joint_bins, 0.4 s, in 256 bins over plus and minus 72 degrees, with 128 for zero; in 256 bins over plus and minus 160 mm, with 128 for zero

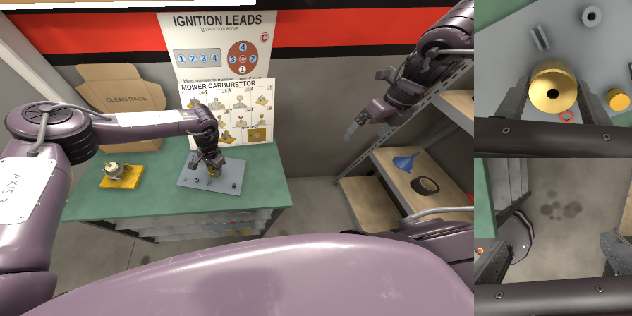R joints -2 127 -6 107 -70 33 111, 390 -474 267, 0 0 -100, 0 -100 0, 110. L joints 91 10 -113 80 -67 5 111, 493 19 36, 0 0 -100, 77 64 0, 55. Torso joints 793. Base. Camera 127 -16 633, 56 -10 -82, -18 -98 0

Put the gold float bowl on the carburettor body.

128 128 128 128 128 128 128 255 129 128 129 129 127 128 128 105 128 128 128 128
